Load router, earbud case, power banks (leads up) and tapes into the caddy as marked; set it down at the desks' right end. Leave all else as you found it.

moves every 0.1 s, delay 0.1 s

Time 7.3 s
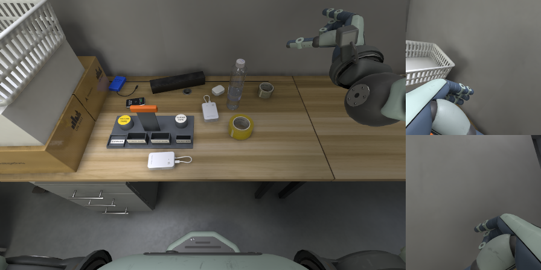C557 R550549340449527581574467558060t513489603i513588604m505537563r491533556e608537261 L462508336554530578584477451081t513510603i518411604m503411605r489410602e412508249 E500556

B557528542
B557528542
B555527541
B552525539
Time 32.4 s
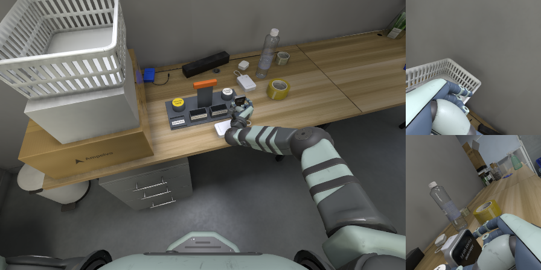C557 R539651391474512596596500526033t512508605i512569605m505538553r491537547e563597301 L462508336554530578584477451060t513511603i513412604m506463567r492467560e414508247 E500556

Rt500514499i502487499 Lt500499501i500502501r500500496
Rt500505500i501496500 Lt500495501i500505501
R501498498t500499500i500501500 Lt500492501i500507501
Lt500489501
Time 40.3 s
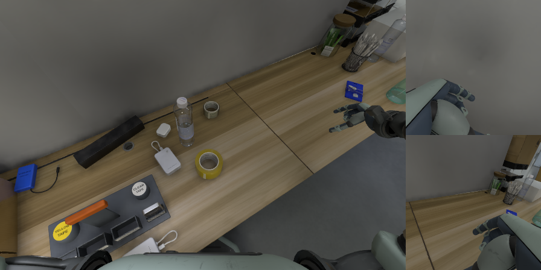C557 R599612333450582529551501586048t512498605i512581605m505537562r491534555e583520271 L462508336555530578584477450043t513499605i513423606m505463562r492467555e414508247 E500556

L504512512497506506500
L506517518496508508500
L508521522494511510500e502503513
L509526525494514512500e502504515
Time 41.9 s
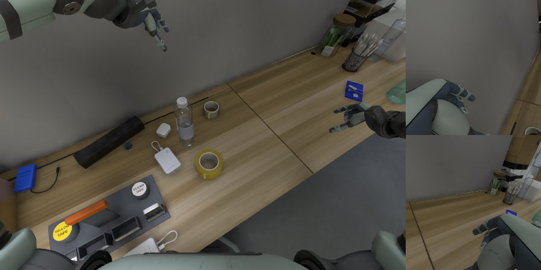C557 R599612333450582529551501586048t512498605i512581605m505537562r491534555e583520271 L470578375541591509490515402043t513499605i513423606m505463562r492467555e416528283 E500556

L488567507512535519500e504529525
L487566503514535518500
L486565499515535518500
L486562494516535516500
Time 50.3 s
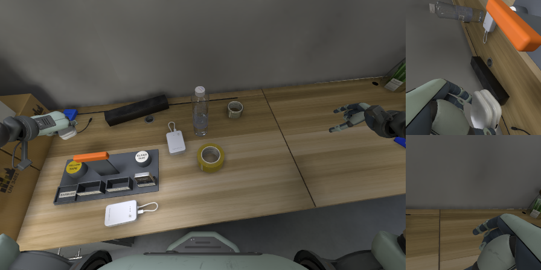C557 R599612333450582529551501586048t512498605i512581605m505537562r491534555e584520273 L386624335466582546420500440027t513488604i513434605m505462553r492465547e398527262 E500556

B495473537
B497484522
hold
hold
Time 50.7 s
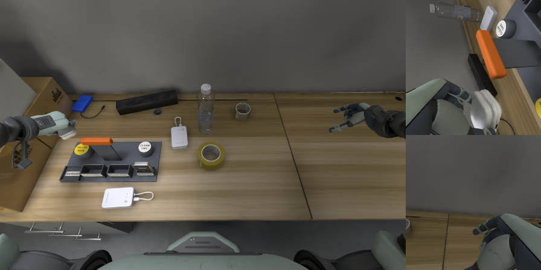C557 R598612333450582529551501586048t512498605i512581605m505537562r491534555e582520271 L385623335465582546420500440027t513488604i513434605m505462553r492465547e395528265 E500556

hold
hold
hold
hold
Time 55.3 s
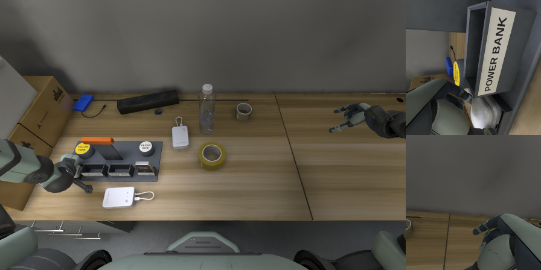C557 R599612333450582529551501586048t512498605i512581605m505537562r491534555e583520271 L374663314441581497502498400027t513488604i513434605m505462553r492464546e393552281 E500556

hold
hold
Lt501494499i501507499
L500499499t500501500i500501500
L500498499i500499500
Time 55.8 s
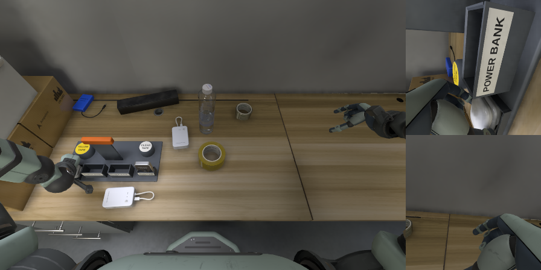C557 R599612333450582529551501586048t512498605i512581605m505537562r491534555e583520271 L374663314441581497502498400028t512489604i513433605m505462553r492464546e393552281 E500556

L500496500
L501492500t499500500i500499500
L502484500t500501500i500499500
L504470502t500505500i500495500
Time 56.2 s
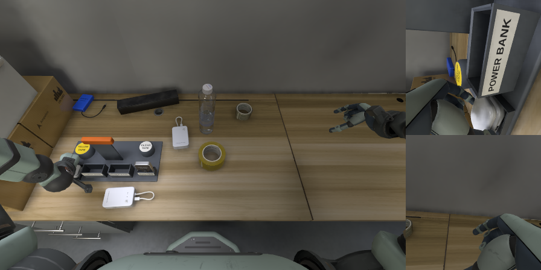C557 R599612333450582529551501586048t512498605i512581605m505537562r491534555e583520271 L375660314441581497502498400030t512490604i513432605m505462553r492464546e394549280 E500556

L507457507t500508500i500492500m500501504r500501504
L510452515500503499500i500492500m500502506r500502506e512460483
L513453522500507496500m500501507r500502506
L514462528500512493500m500500505r500501505
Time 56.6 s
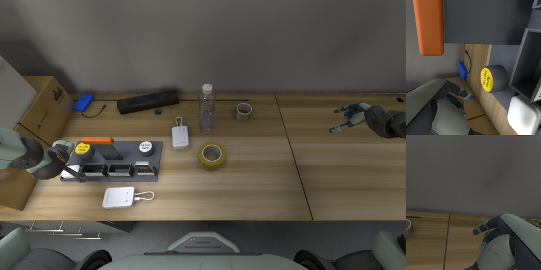C557 R599612333450582529551501586048t512498605i512581605m505537562r491534555e583520271 L379642321443582500498499400041t512497604i513424606m505464558r492466552e398533273 E500556

L515471532500515492500t501501500m500499504
L515480535499517491500r500500502
L515485538498517490500
L517490538498517490500r500500501
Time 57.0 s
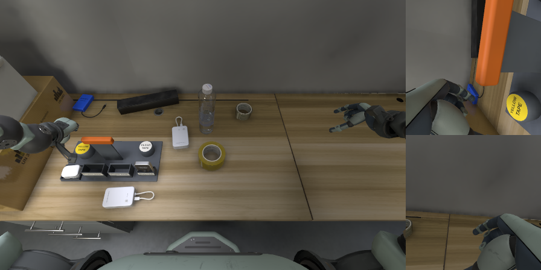C557 R599612333450582529551501586048t512498605i512581605m505537562r491534555e583520271 L385633336455589510475499403043t513498604i513423605m505463562r492466555e398529269 E500556

L520493536498517491500
L524496531497517491500
L529497528496517491500
L534498523495517491500
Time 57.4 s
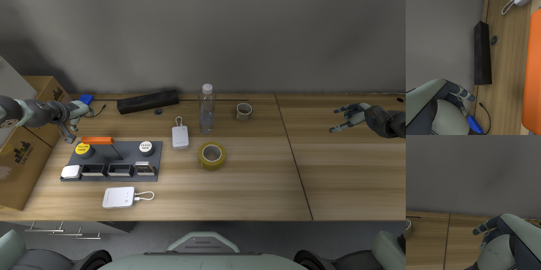C557 R599612333450582529551501586048t512498605i512581605m505537562r491534555e583520271 L396631350470594515452499412043t513498604i513423605m505463562r492466555e399533274 E500556

L539499520495517492500
L544501516495516492500
L549502513495516492500
L552502509494516493500
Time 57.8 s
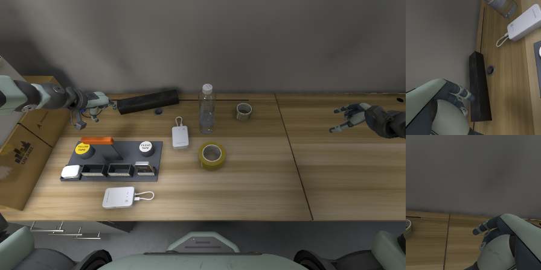C557 R599612333450582529551501586048t512498605i512581605m505537562r491534555e583520271 L417632358487598512431499428043t513498604i513423605m505463562r492466555e403537281 E500556

L554503506494516494500
L554504504494515494500e516513520
L554506502493514495500e517515520
L554507502493515495500e521518522
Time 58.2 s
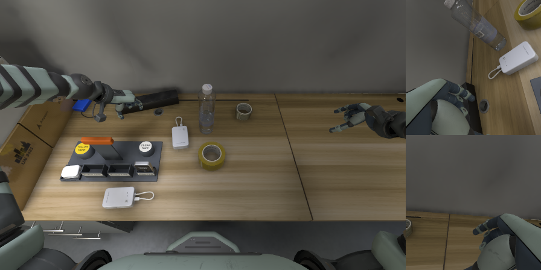C557 R599612333450582529551501586048t512498605i512581605m505537562r491534555e583520271 L437634360495600505418499443043t513498604i513423605m505463562r492466555e410541289 E500556

L553510502493516495500
L550513502492516495500
L546517502491516496500
L541521501491517496500
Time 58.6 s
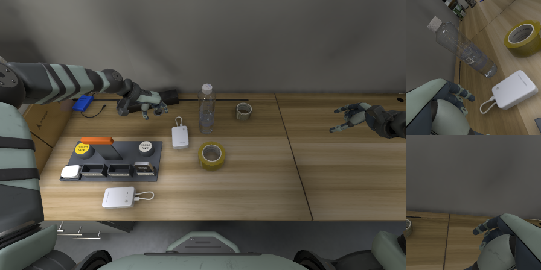C557 R599612333450582529551501586048t512498605i512581605m505537562r491534555e583519270 L458639360501600494407499463043t513498604i513423605m505463562r492466555e421551299 E500556

L536525501491516496500
L527528500492514497500
L519529500493512498500
L510526499496508499500
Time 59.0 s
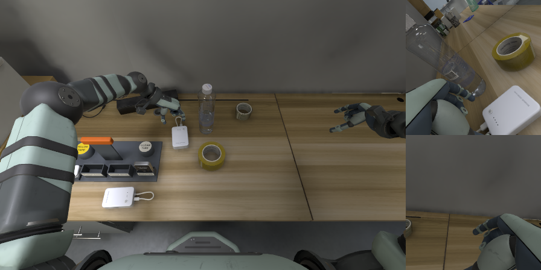C557 R599612332450582529551501586048t512498605i512581605m505537562r491534555e583519270 L471651360503598481401500484043t513498604i513423605m505463562r492466555e431571305 E500556

L504520498
L501510498
hold
hold
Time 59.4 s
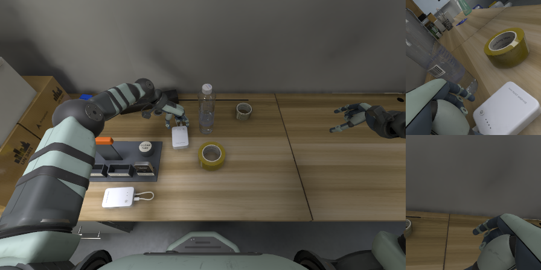C557 R599612332450582529551501586048t512498605i512581605m505537562r491534555e583519270 L472656360502598480401500487043t513498604i513423605m505463562r492466555e433578305 E500556

hold
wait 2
L498498498500501500500
hold
hold
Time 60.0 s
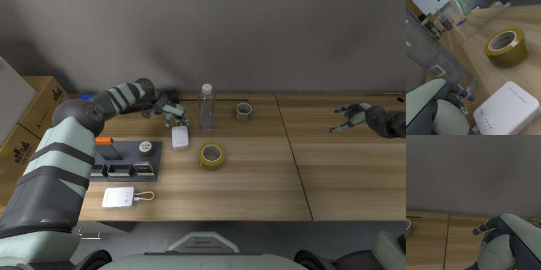C557 R599612332450582529551501586048t512498605i512581605m505537562r491534555e583519270 L472656360502598480401500488043t513498604i513423605m505463562r492466555e433578305 E500556

hold
L499499498m500500501
Lt500503500i502496500m499500510
Lt500507500i504492500m499490528
Lt500510499i506489499m499465540
Lt500509499i506492499m501453532
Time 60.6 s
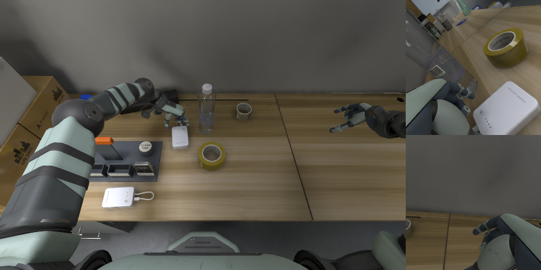C557 R599612332450582529551501586048t512498605i512581605m505537562r491534555e583519270 L472656360502598480401500488057t513505604i516415605m504455590r492466555e433578305 E500556

Lt500506499m501459517
Lm501474503
hold
Lm500495499
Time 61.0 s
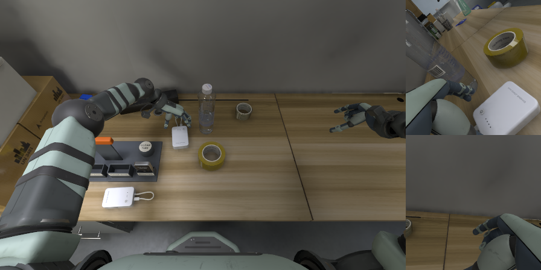C557 R599612332450582529551501586048t512498605i512581605m505537562r491534555e583519270 L472656360502598480401500488081t513510603i520411604m505412606r492466555e433578305 E500556

L500503498
L501509497
L502515496500499499500
L502518496
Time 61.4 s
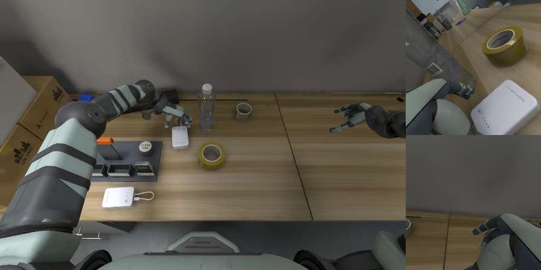C557 R599612332450582529551501586048t512498605i512581605m505537562r491534555e583519270 L472660360503598480401500487081t513510603i520411604m505410605r492466555e434581305 E500556

L501518496
L501516496
L500512497
L499507497
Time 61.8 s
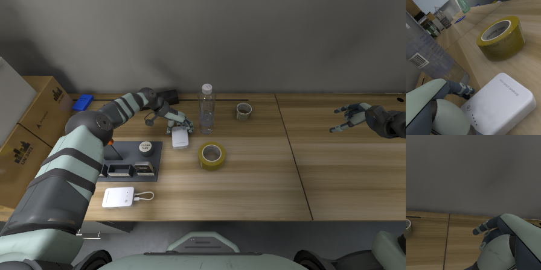C557 R599612332450582529551501586048t512498605i512581605m505537562r491534555e583519270 L473667359503598480401500487081t513510603i520411604m505410605r492466555e435587305 E500556

L499504497
hold
hold
hold
Lt500497501i500503501m500504500
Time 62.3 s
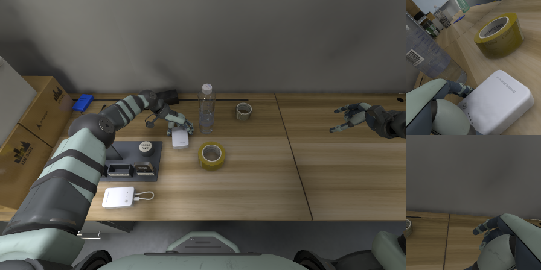C557 R599612333450582529551501586048t512498605i512581605m505537562r491534555e583519270 L473668359503598480401501487081t513510603i520411604m505410605r492466555e435588305 E500556

Lt500494501i500507501m500507500
Lt500490501i500510501m500511500
Lt500489500i500511500m500513500
Lt500490500i500509500m500513501
Lt500493501i500502500m500504501
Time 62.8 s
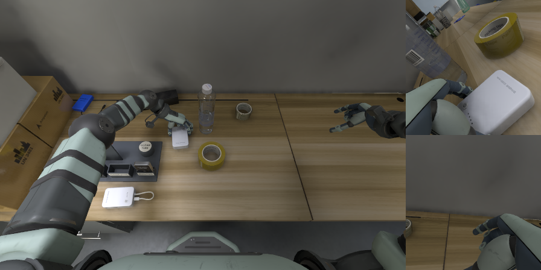C557 R599612333450582529551501586048t512498605i512581605m505537562r491534555e583519270 L473668359503598480401501487065t513500604i520423605m506421605r492466555e435589305 E500556

Lt500483501i499506501m499506501r500500498
Lt502472499i499512501m499511500
L499499498t502472498i499515500m499512499r500500497
L499498499t502473497i499518500m499515499
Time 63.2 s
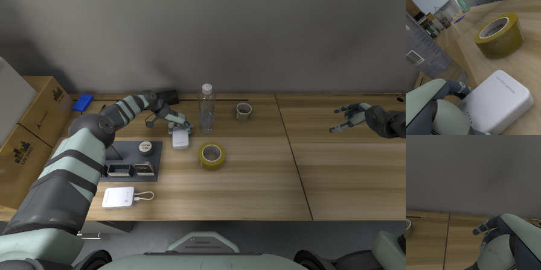C557 R599612333450582529551501586048t512498605i512581605m505537562r491534555e583519271 L473668359504598480401501487062t513496605i520422606m506421605r492466554e435588305 E500556

L499496499r500500498
L499491498r500500498
L499481498t502472497m500513499r500500498
L500468497
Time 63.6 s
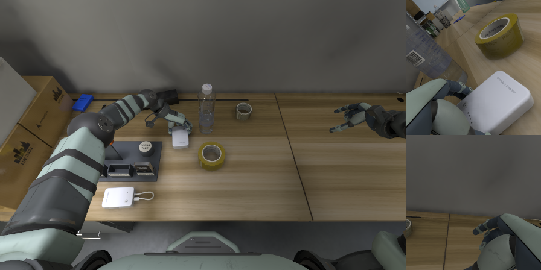C557 R599612332450582529551501586048t512498605i512581605m505537562r491534555e583519270 L473666358503598480401500487061t513497605i520423606m505423605r492466551e434584305 E500556

L501456495502501500500i499516500r500500498
L503449491505502501500
L504449488509503501500
L505454485513503501500r500499498
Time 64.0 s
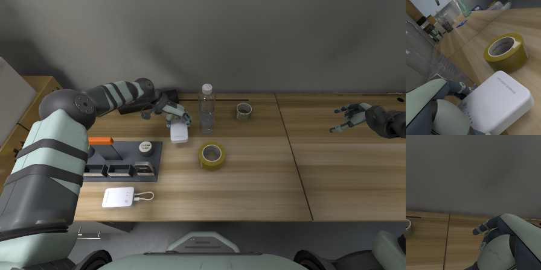C557 R599612332450582529551501586048t512498605i512581605m505537562r491534555e583519270 L474648357502599485401500488061t512497605i520423606m506423605r492466549e431561304 E500556

L506462481516504502500e499442483
L507469478518505502500e500449481
L507476477518505501500
L506483476518505501500t503472497r500499499
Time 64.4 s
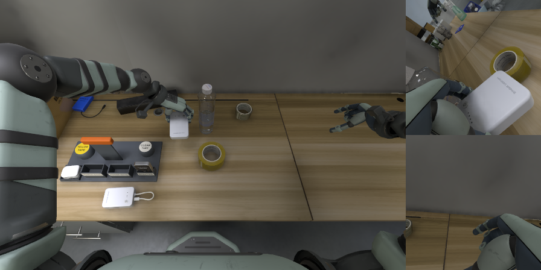C557 R599612332450582529551501586048t512498605i512581605m505537562r491534555e583519270 L476634351500600508400500494061t513497605i520423606m506423605r492465547e431539296 E500556

L505489479515504501500
L503493486510503500500
L501496493505502500500
L500498497502501500500
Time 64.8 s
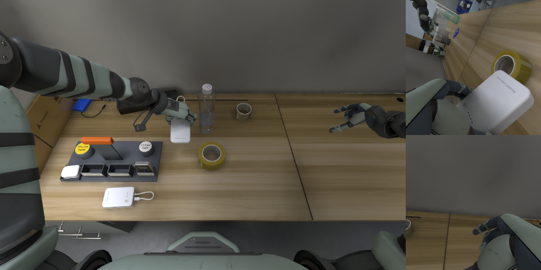C557 R599612333450582529551501586048t512498605i512581605m505537562r491534555e583520271 L478630345500596527400500499061t514497605i520423606m506423605r492464547e431531292 E500556

hold
hold
hold
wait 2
B496505503
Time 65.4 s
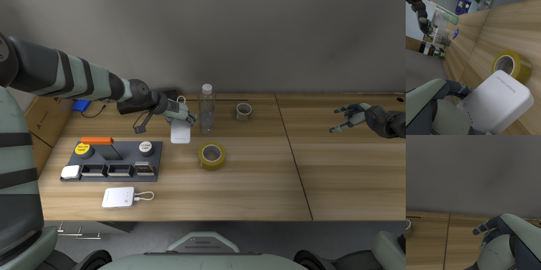C557 R599612333450582529551501586048t512498605i512581605m505537562r491534555e583520271 L478629344500596528400500499061t514497605i520423606m506423605r492464547e432531291 E500556

B490514509
B481524515
L494497496501500499500 B474533521
B468540526
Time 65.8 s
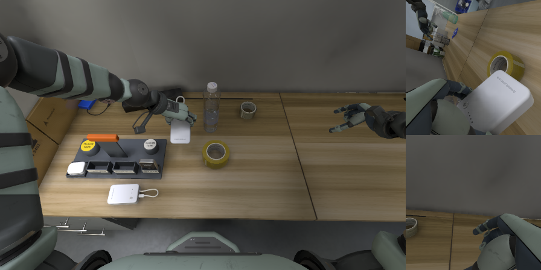C557 R597612332450582528551501586048t512498605i512581605m505537562r491534555e578519268 L477630343499596528400499499061t514497605i520423606m506423605r492464547e426531287 E500556

L498498497t501472496m499512498 B463546530
B459550533
B457552534
B458552534
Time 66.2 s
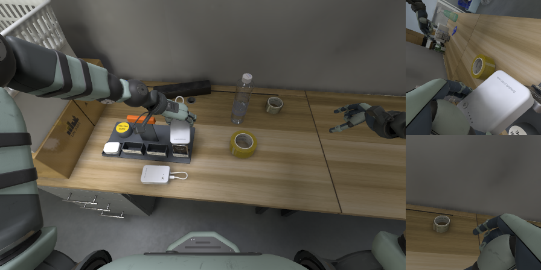C557 R598612332450582529551501586048t512498605i512581605m505537562r491534555e579519269 L478629344500596528400500499061t513497605i520423606m505423605r492464547e427531288 E500556

B459551533
B462548531
B466542528
B473534523
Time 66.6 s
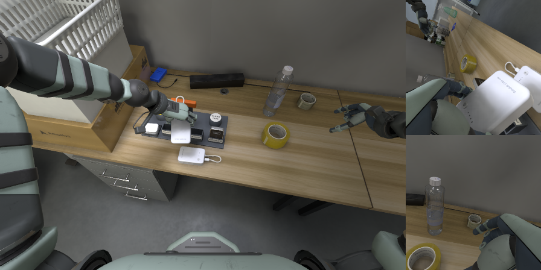C557 R599612333450582529551500586048t512498605i512581605m505537562r491534555e584520271 L479629345500596529400500499061t513497605i520423606m505423605r492464547e433531292 E500556

B479526517
B487517511
hold
Lt500472497m500512499
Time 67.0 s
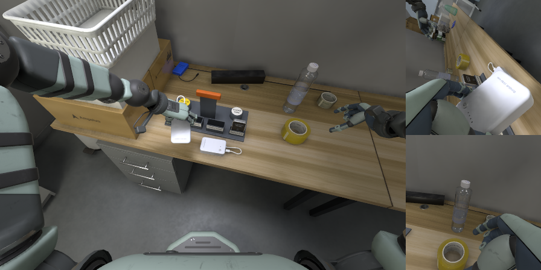C557 R599612333451582529551500586048t512498605i512581605m505537562r491534555e584520272 L479629345500596529400501499061t513497605i520423606m505423605r492464547e433531292 E500556

hold
hold
hold
hold
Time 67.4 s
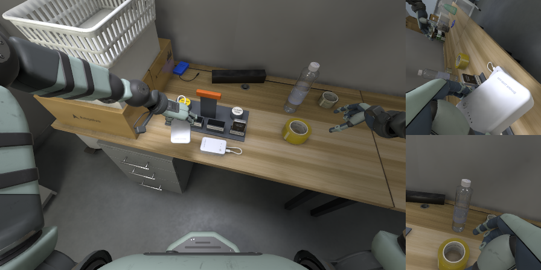C557 R598612332450582529551501586048t512498605i512581605m505537562r491534555e582519270 L478630344500596528400500500061t512497605i520423606m506423605r492464547e431531291 E500556

hold
hold
hold
hold
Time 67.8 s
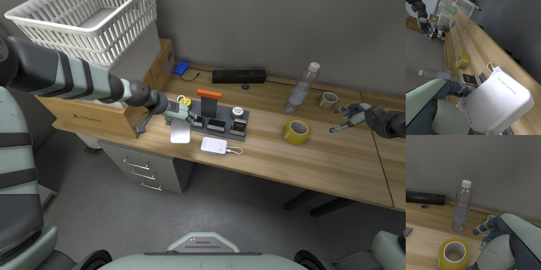C557 R599612333450582529551501586048t512498605i512581605m505537562r491534555e583520271 L478629344500596528400500499061t512497605i520423606m506423605r492464547e432531291 E500556

hold
L500498500502501500500
L501498503505501500500
L503498507510502500500
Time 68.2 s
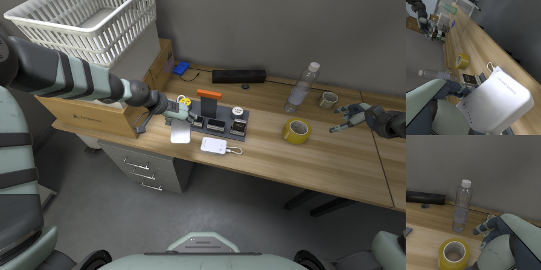C557 R599612333450582529551501586048t512498605i512581605m505537562r491534555e583520271 L479629345500595530400500500061t512497605i520423606m506423605r492464547e432531291 E500556

L504498510514503499500
L504498511517504499500
L503499511518505499500t503472497
L504499510518505499500
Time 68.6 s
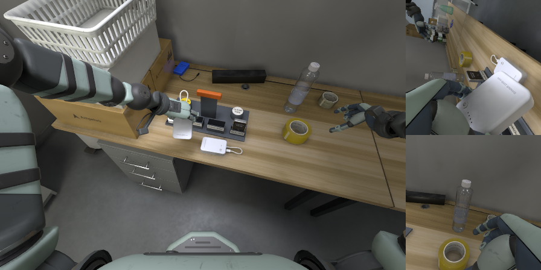C557 R599612333450582529551501586048t512498605i512581605m505537562r491534555e583519270 L481629350503587549400500505061t512497605i520423606m506423605r492464547e432532292 E500556

L504499510517504498500
L504498511517504498500
L504498512518504498500
L504499513518504498500
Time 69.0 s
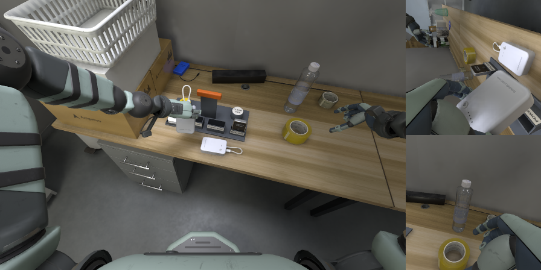C557 R599612333450582529551501586048t512498605i512581605m505537562r491534555e583520271 L483628356508572569401500511061t514497605i520423606m506423605r492464547e432536295 E500556

L504499514517505497500
L505499516517505497500
L505499517518505496500
L506502516518504496500
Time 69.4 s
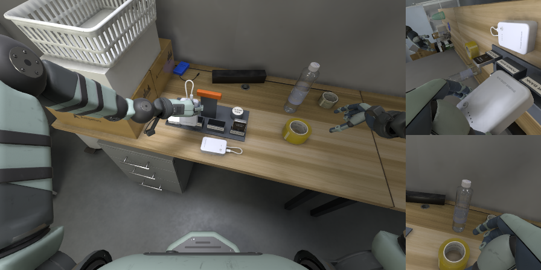C557 R599612333450582529551501586048t512498605i512581605m505537562r491534555e583520270 L486628364517550585402500519061t514497605i520423606m506423605r492464547e430545299 E500556

L504506514517504496500
L503511511516504496500
L502516508515504496500
L501517504511503497500t500472497i498517500
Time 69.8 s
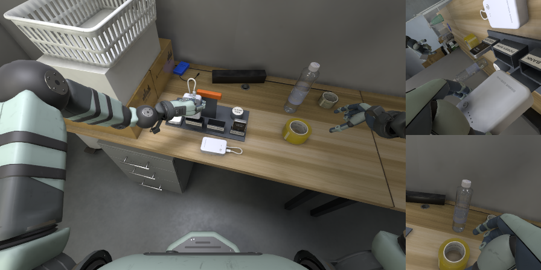C557 R599612332450582529551501586048t512498605i512581605m505537562r491534555e583519270 L487631369523531592403501524061t514497605i520423606m506423605r492464547e429560304 E500556

L500514501507501498500
L500507499
hold
hold
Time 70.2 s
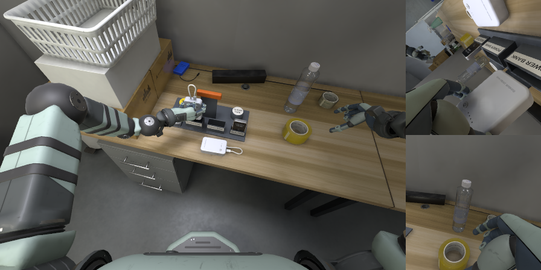C557 R599612332450582529551501586048t512498605i512581605m505537562r491534555e583519270 L488636370525522594403501526061t514497605i520423606m506423605r492464547e430567305 E500556

hold
L500501502500501501500
L501503504
L501505502
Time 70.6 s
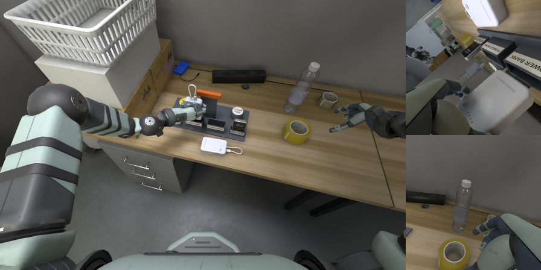C557 R599612332450582529551501586048t512498605i512581605m505537562r491534555e583519270 L488637371526522594404500527061t514497605i520423606m506423605r492464547e430568305 E500556

L500506500
L499508499
L499510499t499472497
L499511499
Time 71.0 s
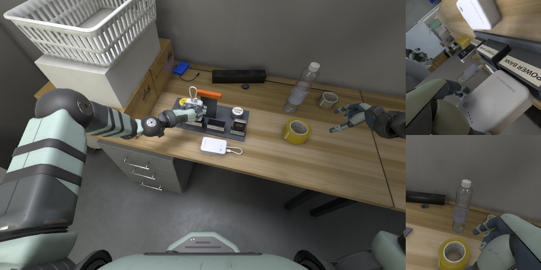C557 R599612332450582529551501586048t512498605i512581605m505537562r491534555e583519270 L489641371526522594404500527061t513497605i520423606m506423605r492464547e431572305 E500556

L499514498
L499516499
L499517499
L499514499
